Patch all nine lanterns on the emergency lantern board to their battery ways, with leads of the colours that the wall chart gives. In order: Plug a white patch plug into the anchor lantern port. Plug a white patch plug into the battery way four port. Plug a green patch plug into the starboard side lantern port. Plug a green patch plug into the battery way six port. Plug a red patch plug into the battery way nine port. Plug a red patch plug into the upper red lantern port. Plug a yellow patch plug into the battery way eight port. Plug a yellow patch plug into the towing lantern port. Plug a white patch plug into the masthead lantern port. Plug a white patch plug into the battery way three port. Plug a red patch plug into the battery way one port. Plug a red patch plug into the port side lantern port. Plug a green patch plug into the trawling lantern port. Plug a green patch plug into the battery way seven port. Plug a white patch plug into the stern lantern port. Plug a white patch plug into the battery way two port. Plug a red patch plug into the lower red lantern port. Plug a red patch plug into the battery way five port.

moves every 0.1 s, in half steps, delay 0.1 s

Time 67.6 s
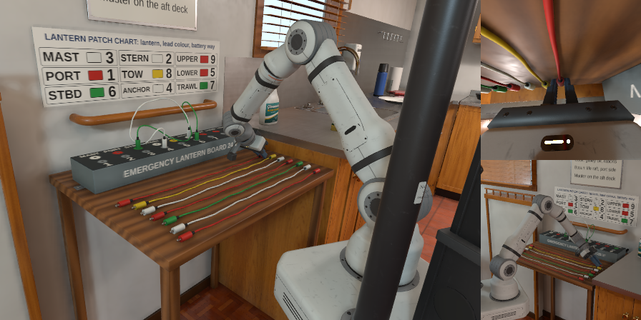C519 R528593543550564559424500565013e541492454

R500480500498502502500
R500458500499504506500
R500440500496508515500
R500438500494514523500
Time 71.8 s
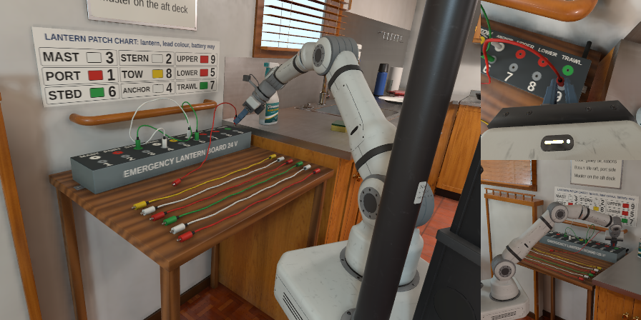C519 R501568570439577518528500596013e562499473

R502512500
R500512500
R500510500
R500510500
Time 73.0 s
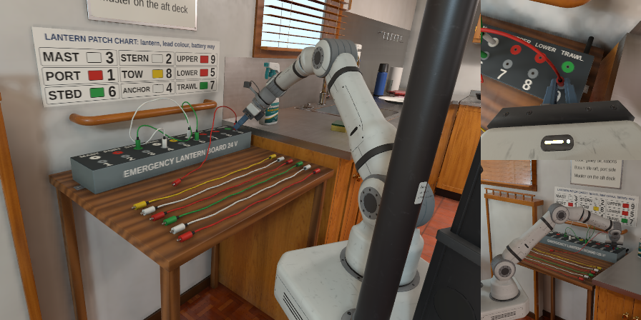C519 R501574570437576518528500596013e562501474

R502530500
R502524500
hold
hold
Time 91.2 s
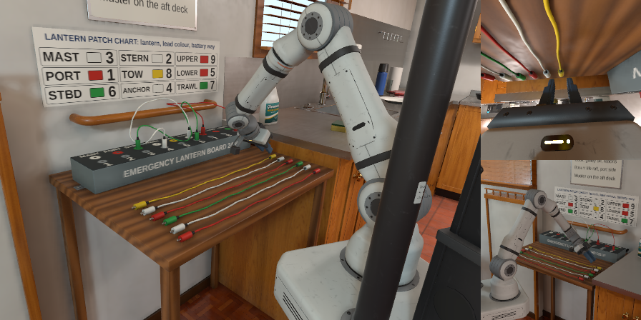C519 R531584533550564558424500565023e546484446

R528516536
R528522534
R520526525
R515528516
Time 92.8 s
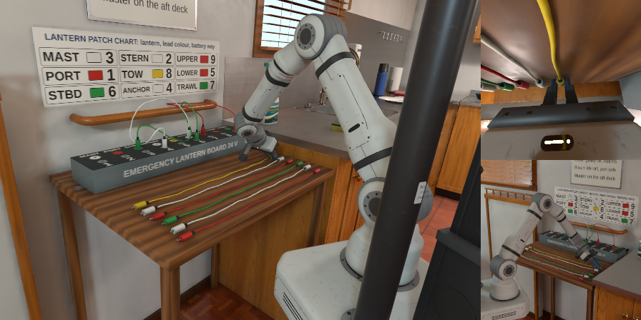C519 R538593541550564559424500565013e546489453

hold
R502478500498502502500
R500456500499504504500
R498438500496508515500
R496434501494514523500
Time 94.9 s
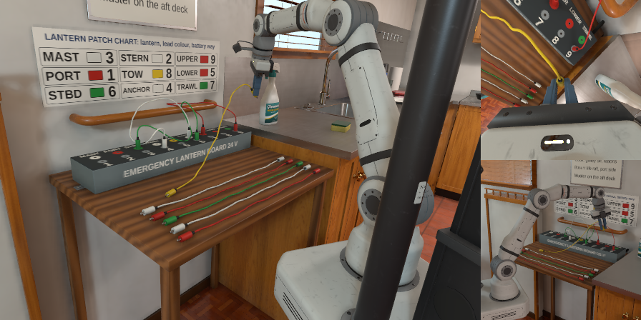C519 R513535549488596524492475597013e560482451

R431500524491520534500
R431504522493520534500
R433510521493520534500
R435520521491518532500
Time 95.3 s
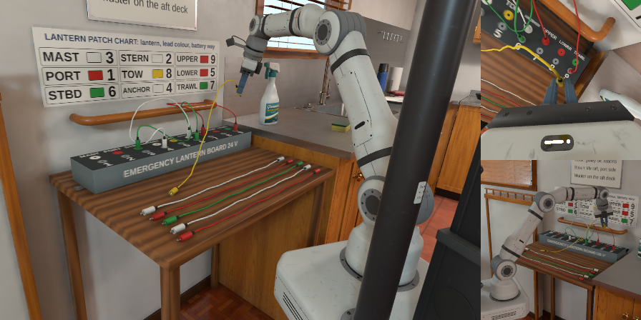C519 R500536553471593521509480598013e558486456

R446538519491518532500
R462554512493520534500
R479564506493520534500
R488570502493518532500
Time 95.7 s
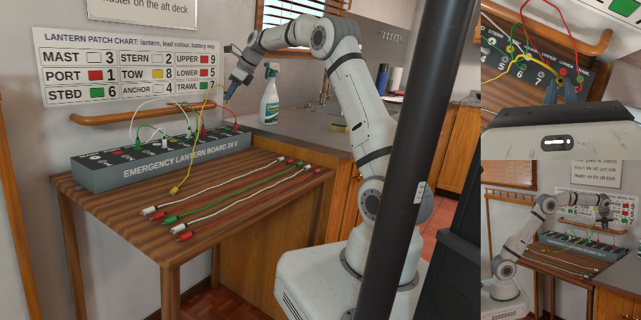C519 R490546556450584521528492596013e557489459

R496578503494514525500
R502582500497510517500
R502574498497506509500
R500558500
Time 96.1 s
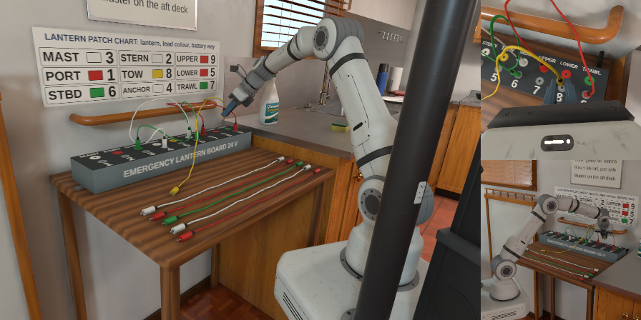C519 R489563557441577523536500593013e558490461

R500532500
hold
hold
hold
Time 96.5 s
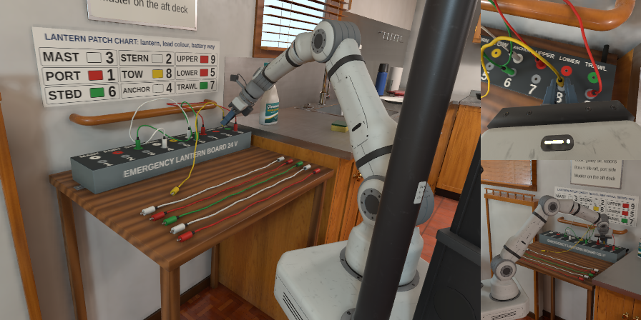C519 R489567557441577523536500593013e558491462

R500500500
R502504500
R504508499
R504512499500500502500
R502510500
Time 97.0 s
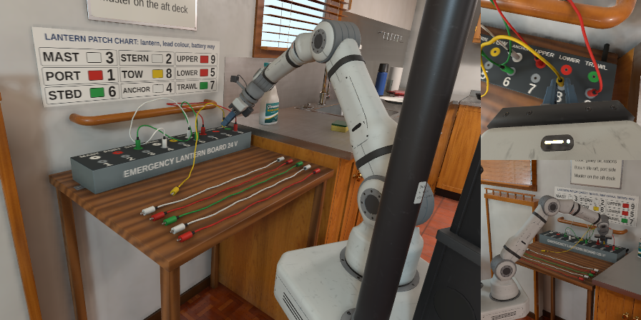C519 R490569557441577523536500593013e558491462

R502510500
R500512500
R500512500
R500512500
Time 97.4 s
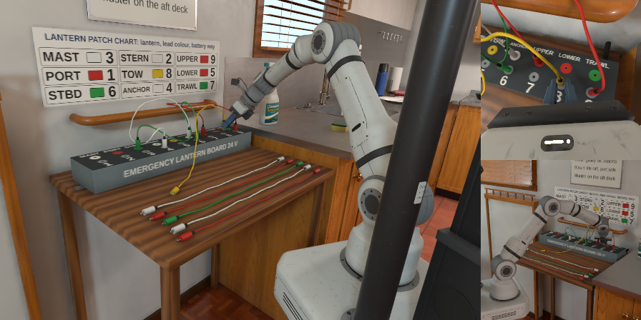C519 R490571557440577523536500593013e558492463

R500510500
R500510500
R502512500
R502514500
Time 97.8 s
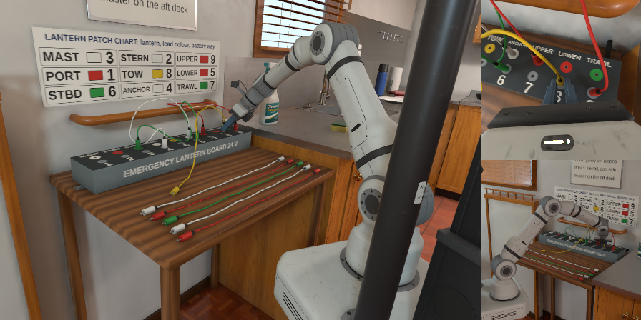C519 R490573557440577523536500593013e558492464

R502516500
R502520500
R502522500
R502526500
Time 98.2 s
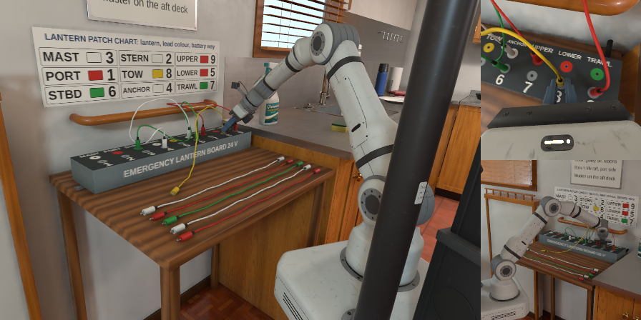C519 R490574557439576524536500593013e558492464

R500530500
R502524500
R502524500
hold
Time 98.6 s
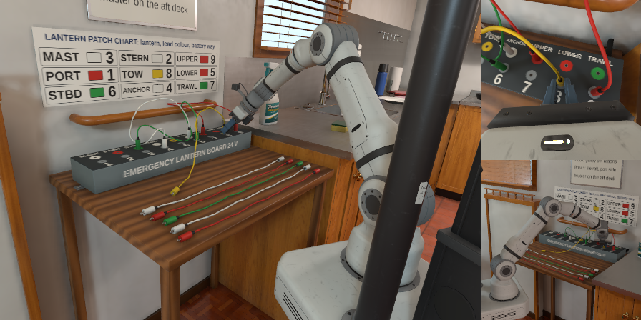C519 R490575557439575524536500593013e557492464

hold
R502512500
R502502500497500494510
R502500500499500496509
hold
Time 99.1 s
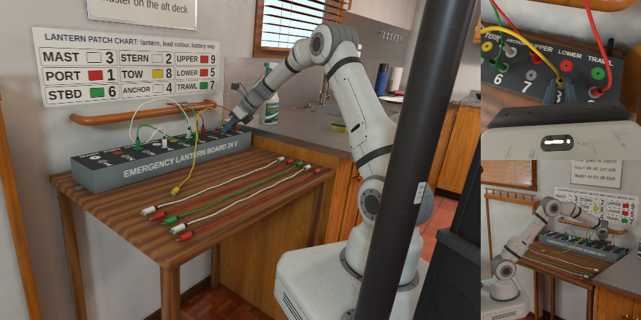C519 R490575557440576524536500593019e557492464

hold
R502496498
R513478494
R529458489498502498500
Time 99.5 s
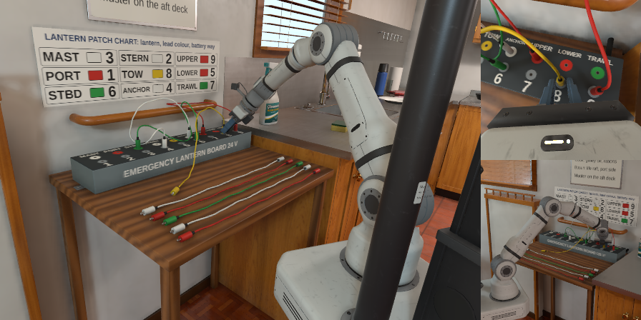C519 R490574557440577524536500593022e557492464

R542438483489508494500
R547430480480514489500
R551424477473518486500
R551424475471522484500
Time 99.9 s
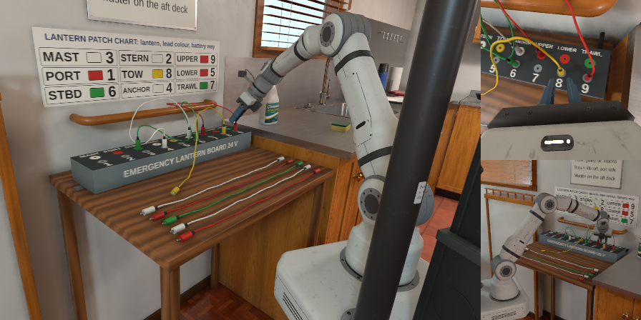C519 R499561553446582520543506590022e561487458

R543426465471522483500
R528434449471522483500
R501454431469522483500
R475476419469522485500
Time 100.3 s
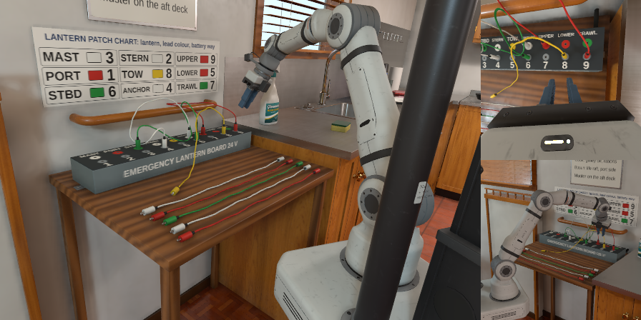C519 R506546542460591508560520578022e563482451

R458494416471520484500
R454502414471520483500
R452506417469520483500
R450506419469522485500
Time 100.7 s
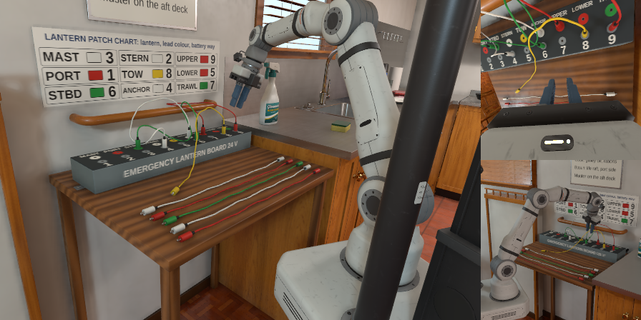C519 R497546525471595493573527562022e558481447

R450506419471522484500
R450506417471520484500
R450506417471520484500
R452506419469522485500
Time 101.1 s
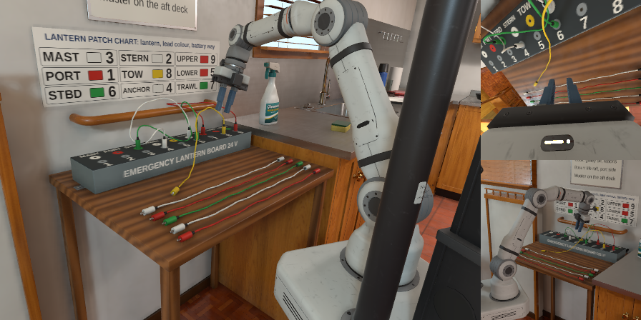C519 R487547509478595479584529546022e554481446

R452504419469522485500
R450506419471522484500
R450506419471520484500
R452508419471520486500
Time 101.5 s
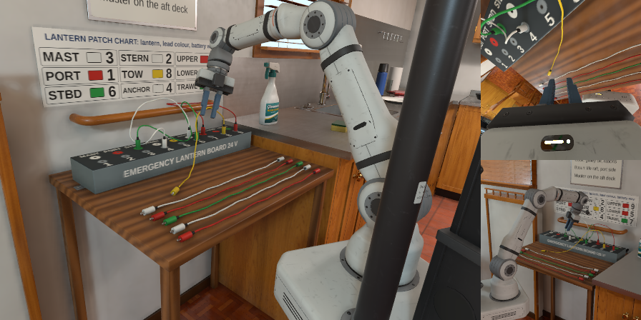C519 R477548492484591463593526526022e547483444

R452510419469522487500
R454518420469522485500
R458538430471522484500
R466558443471522484500
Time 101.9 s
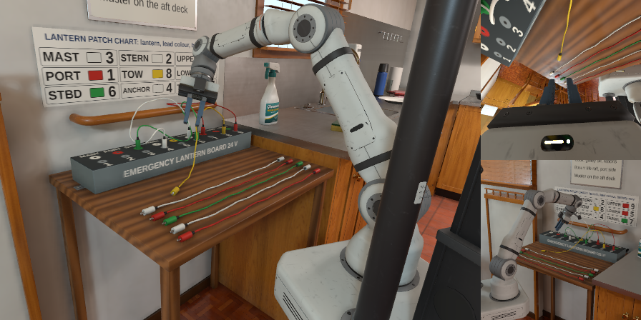C519 R467552476487583446598519506022e541486443

R479576461471522484500
R488588476471520486500
R495592485471520486500
R498588488473520486500
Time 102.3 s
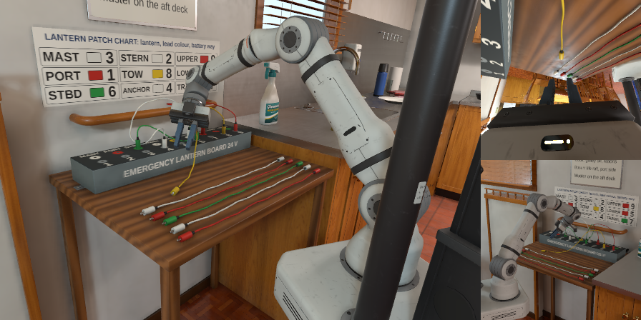C519 R463571467486570430599506486022e533494449

R499578492482514491500
R499566494
R499538496498502500500
R502514498
